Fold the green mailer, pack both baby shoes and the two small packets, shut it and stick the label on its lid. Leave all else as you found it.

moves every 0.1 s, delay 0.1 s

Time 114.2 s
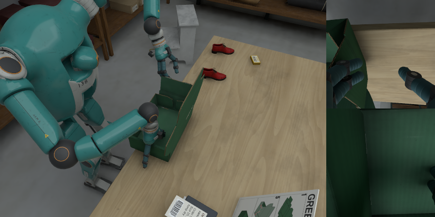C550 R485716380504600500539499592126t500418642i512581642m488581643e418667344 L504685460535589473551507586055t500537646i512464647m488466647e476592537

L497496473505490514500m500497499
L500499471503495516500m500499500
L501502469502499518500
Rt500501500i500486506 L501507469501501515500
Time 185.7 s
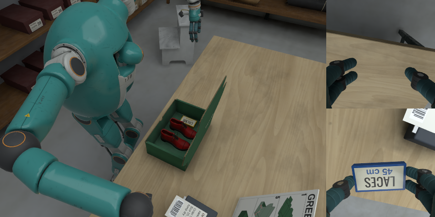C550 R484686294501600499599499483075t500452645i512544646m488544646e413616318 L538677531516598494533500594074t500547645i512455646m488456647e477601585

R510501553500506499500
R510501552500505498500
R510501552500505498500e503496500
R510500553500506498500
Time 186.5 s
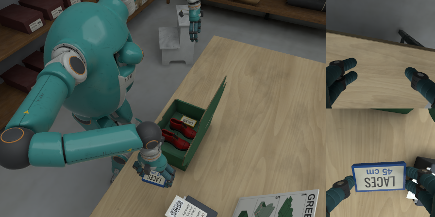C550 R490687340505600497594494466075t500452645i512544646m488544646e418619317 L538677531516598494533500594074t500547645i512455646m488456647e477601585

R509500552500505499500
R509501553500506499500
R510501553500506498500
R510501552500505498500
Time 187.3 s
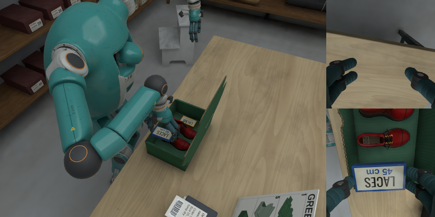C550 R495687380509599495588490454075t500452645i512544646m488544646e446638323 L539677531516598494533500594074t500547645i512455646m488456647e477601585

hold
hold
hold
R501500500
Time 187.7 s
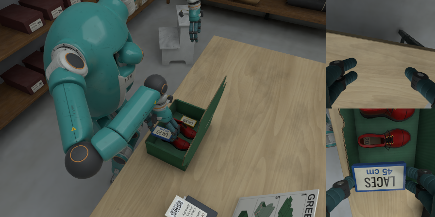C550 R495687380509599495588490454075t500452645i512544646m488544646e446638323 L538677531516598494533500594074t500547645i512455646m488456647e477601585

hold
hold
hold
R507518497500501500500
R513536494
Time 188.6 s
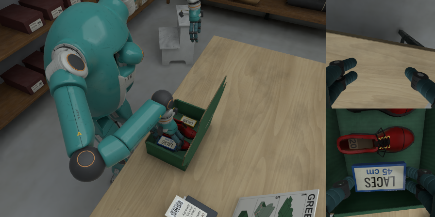C550 R501705377508600495588490453075t500452645i512544646m488544646e445649325 L538677531516598494533500594074t500547645i512455646m488456647e477601585

R503523498e499508502
R503518498
R502509499
hold
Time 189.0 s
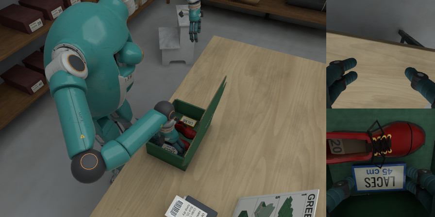C550 R502714376509600495588490453075t500452645i512544646m488544646e445651326 L538677531516598494533500594074t500547645i512455646m488456647e477601585

hold
hold
Rt500507500i500495500m500494500 Lt500495500i500504500m500504500
Rt500502500i500498500m500498500 Lt500488500i500512500m500512500
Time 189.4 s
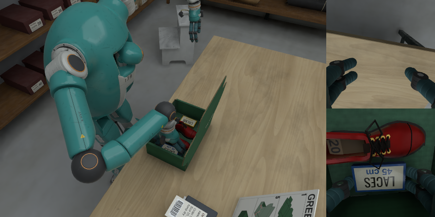C550 R502714376508600496588491453075t500452645i512544646m488544646e445651326 L538677531516598494533500594074t500547645i512455646m488456647e477601585

Rt500499500i500501500m500501500 Lt500488500i500512500m500512500
Rt500498500i500502500m500502500 Lt500488500i500512500m500512500
Rt500497500i500503500m500503500 Lt500496500i500502500m500502500
Rt500496500i500503500m500503500 Lt500492499i500506499m500506499
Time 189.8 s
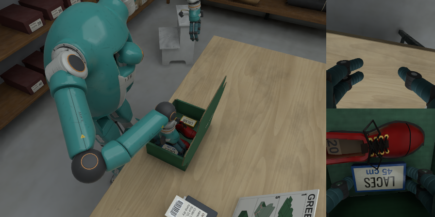C550 R502714376508600496588491453078t500450645i512546646m488546646e445651326 L538677531516598494533500594048t500533645i512468647m488468647e477601585

Lt500497500i500503500m500503500
Rt500496501i500502500 Lt500496500i500505500m500505500
Rt500495501m500501500 Lt500498500i500502500m500502500
Lt500486497i500510498m500511498
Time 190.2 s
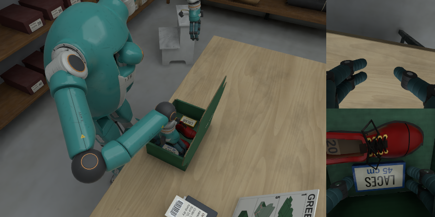C550 R502714376508600496588491453081t500450645i512548646m488548646e445651326 L538677531516598494533500594040t500528645i512472646m488472646e477601585

Rt500495501 Lt500499500i500502500m500502500
Rt500494500 Lt500493499i500506499m500506499
R498502501 L501500498500501500500t500506502i500497501m500496501
R498493501t500494500 L508498491500506499500m500497501
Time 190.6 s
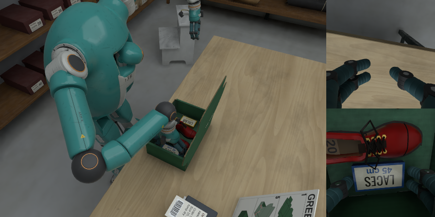C550 R503714376508600496588491453082t500449645i512549646m488548646e445651326 L538677531516598494533500594027t500522644i512477646m488478646e477601585

R499481501t500494500 L515497484500510498500
R499466501t500502500i500501500m500502500 L517496480500512498500
R496459502t500505500 L516496479500513498500
R492455505m500501500 L516495479500513498500
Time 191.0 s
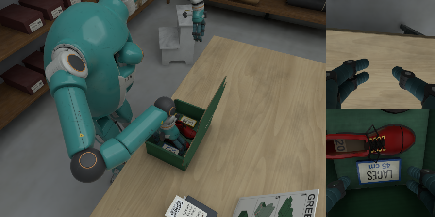C550 R502703377509599495588490453087t500445645i512549646m488549646e446645324 L545675525518598492547499588036t500527646i512474646m488475647e486601581

R488456506500499500500t500503500 L515495479500512498500
R489463502499489500500 L515494478500512498500
R492474496499477500500 L515494478500512498500
R499486489499470499500 L515495478500512498500
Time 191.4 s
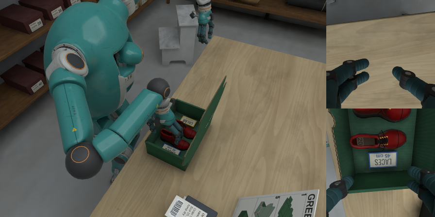C550 R497686378511599495592488464084t500449645i512549646m488550646e444636322 L552673515519598488563497578036t500527646i512474646m488475647e494601576

R505494484498466499500 L515495478500512497500
R507498482498465498500 L515494478500512497500e515496485
R506498482497465498500 L515494479500512497500e514496485
R504497482497465497500 L515494479500512497500
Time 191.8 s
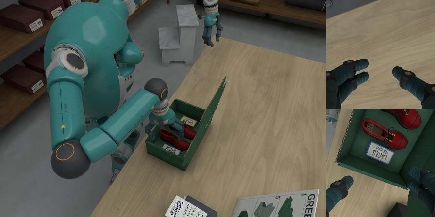C550 R499683371515599499598486513084t500449645i512549646m488550646e437631319 L559670506520597485576494565036t500527646i512474646m488475647e501600570

R503498483497465497500 L515495479500512497500
R503497484496465497500 L515494479500512497500
R502498484495464497500 L515494479500512497500
R500498484495465496500 L515495478501512497500
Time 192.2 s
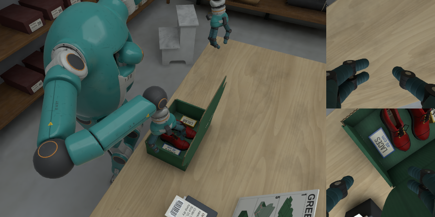C550 R501682364519598502577484562084t500449645i512549646m488550646e430626318 L566667497521596482586491550036t500527646i512474646m488475647e508601563

R498497484495465496500 L515495478501512497500
R498497484494465496500 L515494478500512496500
R497498485494465496500 L515494479500511496500
R496498486493465495500 L515495479500511496500
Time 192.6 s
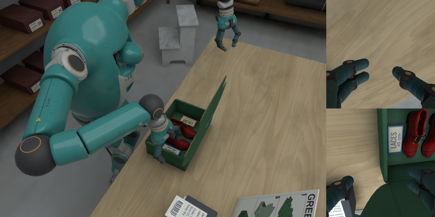C550 R501681357523597505535487593084t500449645i512549646m488550646e421621317 L573665488522595479593485533036t500527646i512474646m488474647e514602556

R495497486493465495500 L515495478500512497500
R494497486493466495500 L515494478501512496500
R493497486492466494500 L515494478501512496500e509499480
R492497486492466494500 L515494479500512496500
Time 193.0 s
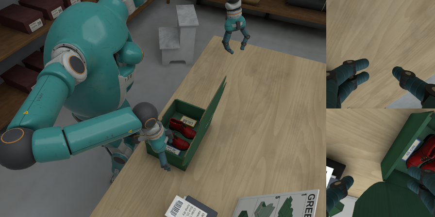C550 R499679351528596508483497599084t500449645i512549646m488550646e413613318 L580662479523594477597480516036t500527646i512474646m488474647e519603547

R491497487491465494500 L515494479500511496500
R490497487491466494500 L515495479501511496500
R489497487491466494500 L515495478501511496500
R487497488490466493500 L515494478500512495500
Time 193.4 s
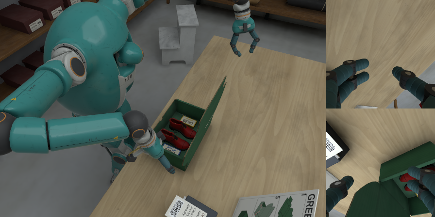C550 R495678346532594511438512577084t500449645i512549646m488550646e406601322 L588660470524593474597475499036t500527646i512474646m488474647e523604538

R486497488490467493500e486473514 L515494479500512495500
R485497489490467493500 L515495479501511495500
R486497490490469493500 L514495480501510496500
R490499493493480496500 L509496487500507497500
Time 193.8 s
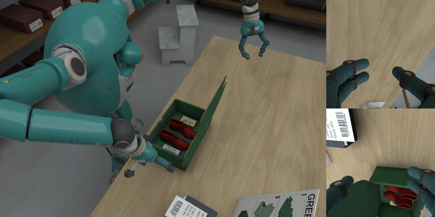C550 R489677340536592514411530536084t500449645i512549646m488550646e400590328 L595657460525592471593468482036t500527646i512474646m488474647e526606528

hold
hold
hold
hold
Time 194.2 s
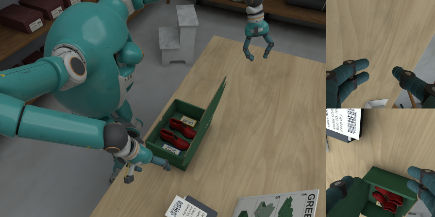C550 R488676339537592514409533524084t500449645i512549646m488550646e400590329 L596656458526592469592467478036t500527646i512474646m488474647e527607527

R500500500 B499500499
B491498491
B478496478
B463493463
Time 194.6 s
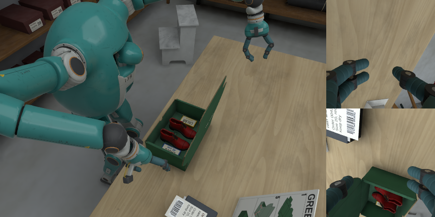C550 R484677338537592514409532526084t500449645i512549646m488550646e392590330 L595657456525592469591467476036t500527646i512474646m488475647e525607524

B451491453
B446490448
B448491450
B456492457
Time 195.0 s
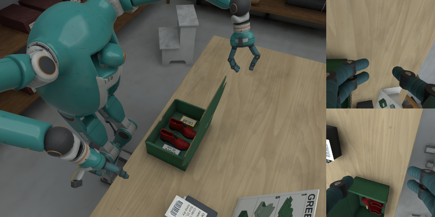C550 R444676333539592508414533538084t500449645i512549646m488550646e350590338 L570656433521592466587467463036t500527646i512474646m488474647e511607511

B468494468
B484497483
hold
hold
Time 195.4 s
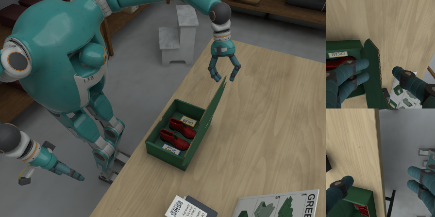C550 R421676333540592505417534545084t500449645i512549646m488550646e334590344 L555656423518592464583466457036t500527646i512474646m488474647e505607506

hold
hold
hold
hold
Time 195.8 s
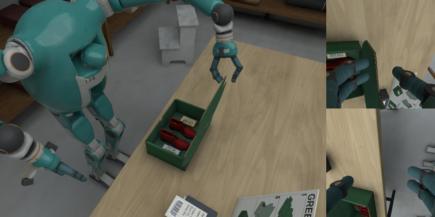C550 R423676333539592505417533545084t500449645i512549646m488550646e335590344 L557656423518592464584467457036t500527646i512474646m488474647e505607506

hold
hold
hold
R503499500i500498500m500499500
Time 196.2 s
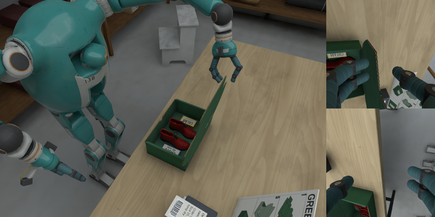C550 R423676333539592505417533545084t500449645i512549646m488550646e335590344 L557657423518592464584467457036t500527646i512474646m488474647e505607506

R520496502t500509500i500490500m500490500
R539493504t500512500i500487500m500487500 L500501499
R547491504i500487500m500488500
R548490504t500507500i500488500m500488500
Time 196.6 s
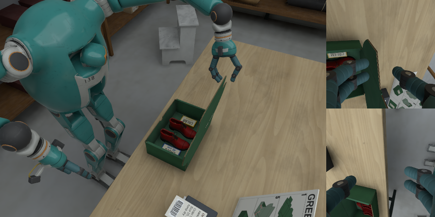C550 R434674335539592505417533545066t500457645i512540646m488540646e341603334 L556657423518592464584467457036t500527646i512474646m488474647e505607506

R548490505t500508500i500488500m500488500
R548490505t500511500i500495500m500490500 L499500499500499500500
R548490505t500510500i500495500m500495500
R548491505t500505500i500497500m500497500
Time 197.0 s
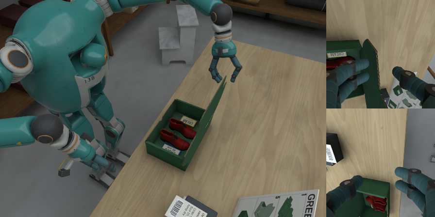C550 R454669337539592505417533545044t500468645i512529646m488528646e360623326 L556657422518592464584467457036t500527646i512474646m488474647e505607506

R548491505i500498500m500498500e551515496 L500500500
R547491505t500509498i500493499m500492499
R547490505t500504500i500498500m500498500 L499500499
R547491505t500509498i500493499m500494499
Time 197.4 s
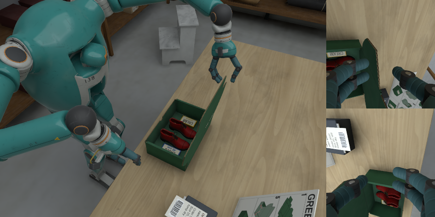C550 R475665340539592506417533545032t500475645i512524646m488523646e383629327 L556656422518592464584467457036t500527646i512474646m488474647e505607505

R547490505t500497501i500502501m500503501
R548489505499500499500 L500500500
R547490504 L499500499500499500500
R547490504i500502500m500502500
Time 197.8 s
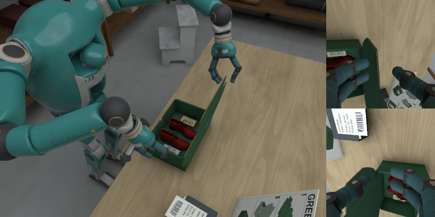C550 R496661343540592506417533545033t500474645i512525647m488524647e404629334 L556657422518592465584467458036t500527646i512474646m488474647e505607505

R547490504
R544491504
R527494503
hold
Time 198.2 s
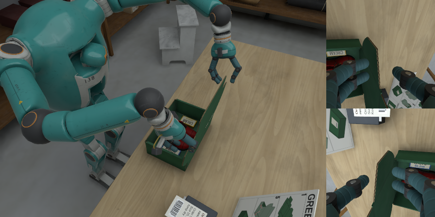C550 R515657346539592506417533545035t500473646i512526647m488526647e421625344 L556657422519592465585467458036t500527646i512474646m488474647e505606505

L499500499
hold
hold
hold
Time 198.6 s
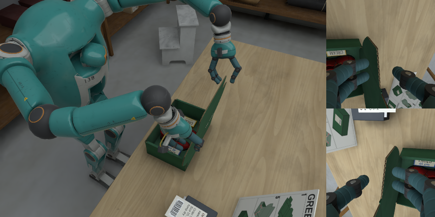C550 R515656346540592505417533545035t500473646i512526647m488526647e421625344 L556657421519592465584467458036t500527646i512474646m488474647e505607505

hold
L500500501
hold
hold
hold
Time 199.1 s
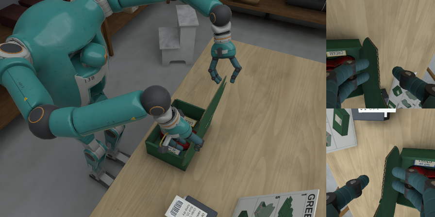C550 R515656346540591505417533545035t500473646i512526647m488526647e421625344 L556657422519592465585467458036t500527646i512474646m488474647e505607505

R500512500t500505500i500495500m500495500 L500512500t500495500i500504500m500505500
R500524500 L500524500
R500530500t500505500i500495500m500495500 L500529500t500495500i500504500m500505500
R501524500t500505500i500495500m500495500 L501524500t500495500i500504500m500505500
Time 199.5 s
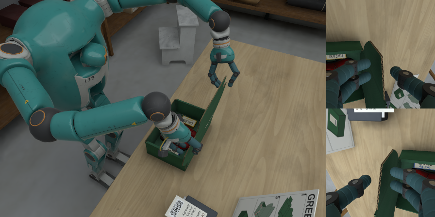C550 R515665346540592505417533546026t500478645i512522647m488521647e420630343 L556665422518592465585467458027t500522646i512478646m488479647e506611506

R500514500t500505500i500495500m500495500 L500514500t500495500i500504500m500505500
R499505501t500505500i500495500m500495500 Lt500495500i500504500m500505500
Rt500505500i500495500m500495500 L500500500t500495500i500504500m500505500
Rt500505500i500495500m500495500 Lt500495500i500504500m500505500
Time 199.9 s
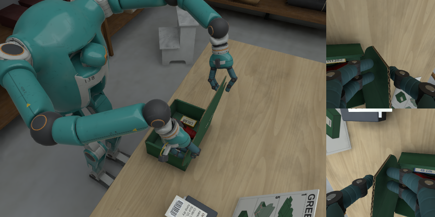C550 R515668346540591505417534545015t500484645i512516647m488516647e419632343 L556669422519592465584467458016t500516646i512482646m488484647e506612506

Rt500505500i500495500m500495500 Lt500495500i500504500m500505500
Rt500505500i500495500m500495500 Lt500495500i500504500m500505500
Rt500505500i500495500m500494500 Lt500495500i500504500m500505500
R500500500500501500500t500505500i500494500m500494500 L500499500500499500500t500495500i500504500m500505500
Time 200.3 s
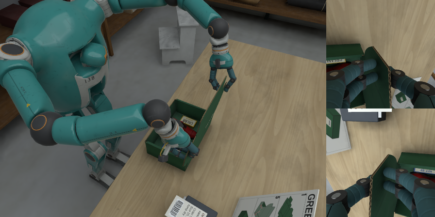C550 R515668346540592505417533546004t500490646i512511647m488510647e419632343 L556669422519592465584467458006t500511646i512486646m488490647e506613506

R499500501500508500500t500501500i500499500m500494500 L498499500500492500500t500499500i500504500m500506500
R497499503500517501500t500506497i500494497m500495497 L495500501500483500500i500504500m500501499
R495499505501526501500t500518490i500487493m500487493 L493499501501475502500i500504500e498486498
R494499506501531502500t500528483i500480489m500479488e502495500 L492499501501470503500t500499499i500505500m500500499e497485492
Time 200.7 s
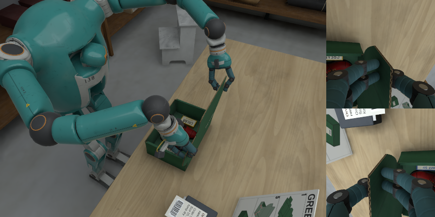C550 R514668347539592497430532564000t500491645i512507646m488509647e419632342 L554669422525592470592468478004t500511646i512491646m488491647e506609506

R495498506502528502500t500528482i500480490m500476487e504493502 L492499500501473503500i500505500
R497497506503522501500i500482491 L493498500500478503500t500492496i500503498m500505498
R497500507503520501500 L494500501500480504500t500480490i500510494m500514494
R497498507503520501500m500476487 L493499500499480504500t500470483i500517490m500522489
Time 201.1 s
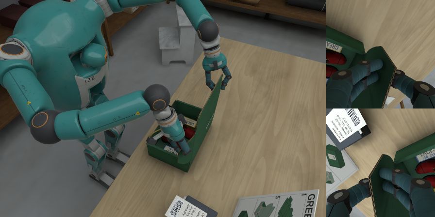C550 R512668349533593487457527586000t500492645i512506645m488509647e421630344 L551668423529594480595473512001t500511646i512497644m488490647e505606502

R497498509505525501500 L490498498498476505500t500470482i500517491m500526487
R496498512507531501500 L488498497498470506500i500516491m500526486
R497498513508534500500 L488498496497467507500e496494486
R498498514509534499500 L488499494495467508500e496495488
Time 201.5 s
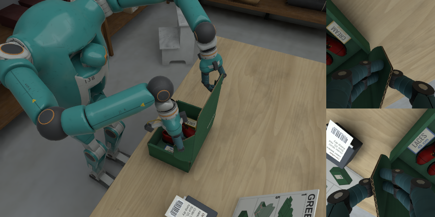C550 R510667354525595484497518598000t500493644i512506645m488509646e424630347 L547668422527595488584482551000t500509645i512497644m488491647e504604498

R499499514510534498500 L489499493493467508500e497498492
R501498514510534496500 L489498493492467508500e498499494
R503499513510534495500 L490499492491467507500e499499496
R504500513510533494500m500475486 L491500490490467506500e499499497
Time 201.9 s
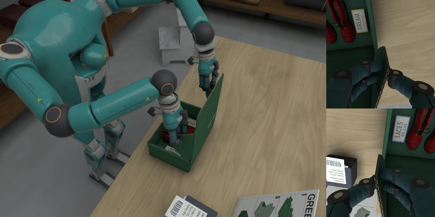C550 R510667360522597487545501589000t500493644i512506645m488509646e427631350 L542667419522597488551499586000t500508645i512497644m488491647e503603495

R505501512509532493500 L492500489490468504500e499499498
R506500511507531492500 L493499489490470503500e498498498
R507501510506529493500 L495501489490472502500t500474484i500517491e498498496
R508499509505527493500 L497501489491474501500
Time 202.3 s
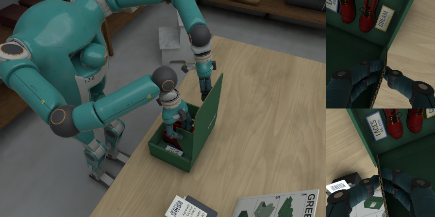C550 R512667365526596488579486559000t500494643i512506645m488509646e429634352 L539667414523596484508514599000t500508644i512496644m488491647e502603493

R509501508503524494500t500524485 L498502489493477500500
R509501506502522494500 L498501490494479500500
R508500505502519495500 L499500491495481499500
R506500504501515496500 L500501492496485499500t500475485i500519489
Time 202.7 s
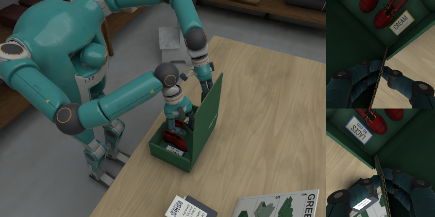C550 R516667367529594484593477529000t500494643i512506646m488508646e431636355 L539668409528594484477523594000t500507644i512496645m488491647e501603489

R504500503500509498500 L501501495498492499500
L500500498
Rt500524486m500474485
L498500499500500500500
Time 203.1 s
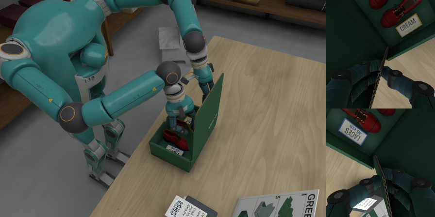C550 R517668368529594482594475522000t500494643i512506646m488509647e432636357 L539668408530594484470525592000t500507644i512496645m488492647e501603488

hold
R500499500500499500500t500518490i500486493m500480489 L499500500500502500500t500481490i500515492m500519490
R498499499500492502500t500506497i500495498m500493497 L499500502502508500500t500493497i500505498m500507497
R496499499499485504500t500499500i500501500m500501500 L499500504503515500500t500501500i500499500m500499500
